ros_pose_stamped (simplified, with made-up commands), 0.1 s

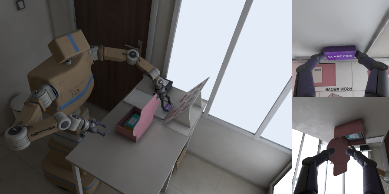R 399 -201 195, 51 60 -62, -76 65 1, 26, tips 0 -21 146, 0 21 146. L 650 338 20, 49 -6 -87, 13 99 0, 65, tips 0 41 146, 0 -41 146. Base. Camera 844 -1014 1297, -20 72 -66, 93 35 10
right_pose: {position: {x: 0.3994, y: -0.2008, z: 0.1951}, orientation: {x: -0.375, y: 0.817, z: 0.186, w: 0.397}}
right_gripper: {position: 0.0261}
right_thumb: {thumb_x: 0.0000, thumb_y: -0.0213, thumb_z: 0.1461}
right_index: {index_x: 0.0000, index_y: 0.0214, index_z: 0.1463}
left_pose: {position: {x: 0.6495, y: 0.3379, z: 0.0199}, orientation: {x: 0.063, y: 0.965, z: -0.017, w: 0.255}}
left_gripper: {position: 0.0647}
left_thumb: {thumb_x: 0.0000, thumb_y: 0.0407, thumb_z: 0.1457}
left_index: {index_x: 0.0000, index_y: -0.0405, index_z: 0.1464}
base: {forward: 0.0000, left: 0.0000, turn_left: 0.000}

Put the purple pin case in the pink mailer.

right_pose: {position: {x: 0.3995, y: -0.2008, z: 0.1951}, orientation: {x: -0.375, y: 0.817, z: 0.186, w: 0.397}}
right_gripper: {position: 0.0257}
right_index: {index_x: 0.0000, index_y: 0.0219, index_z: 0.1461}
left_pose: {position: {x: 0.6478, y: 0.3372, z: 0.0253}, orientation: {x: 0.063, y: 0.965, z: -0.016, w: 0.255}}
left_gripper: {position: 0.0497}
left_thumb: {thumb_x: 0.0000, thumb_y: 0.0282, thumb_z: 0.1439}
left_index: {index_x: 0.0000, index_y: -0.0227, index_z: 0.1435}
